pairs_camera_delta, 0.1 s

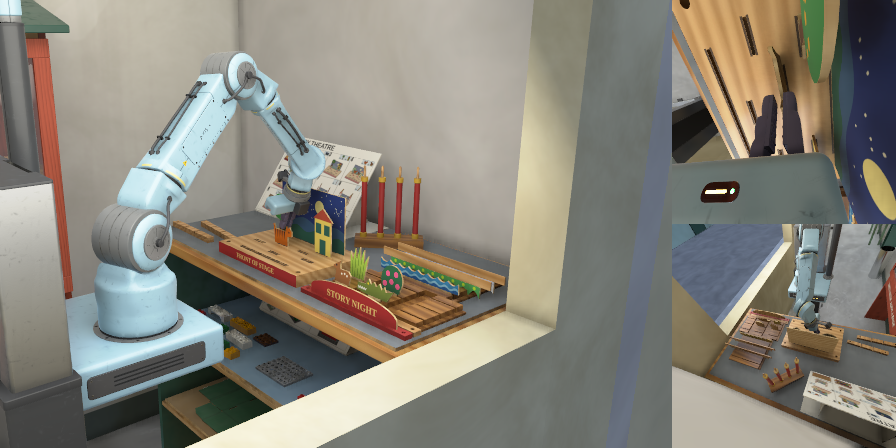R -128 -3 1791, -29 77 56, 76 -18 63, 8. Camera 603, 1 -96 -28

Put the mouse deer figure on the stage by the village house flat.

position x=+12 y=-23 z=-26 rotation rx=-1.0 ry=+0.4 rz=-1.2 grip=+14
